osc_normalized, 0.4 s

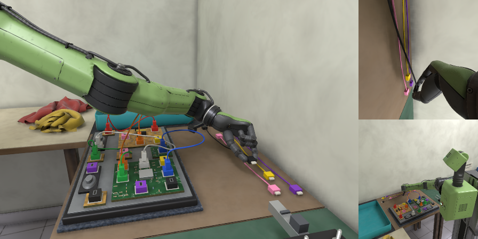R 221 -779 60, -77 -35 -53, 41 -91 1, 6, tips 15 32 124, 16 62 126, 7 44 63, -10 42 56. Base. Camera -369 -682 359, 94 14 -32, 15 -99 -1

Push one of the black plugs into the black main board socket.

[-0.002, 0.002, 0.255, 0.000, 0.000, 0.000, 1.00, 0.000, 0.000, 0.000, 0.000, 0.000, 0.000, 0.000, 0.000, 0.000, 0.000, 0.000, 0.000, 0.000, 0.000, 0.000]
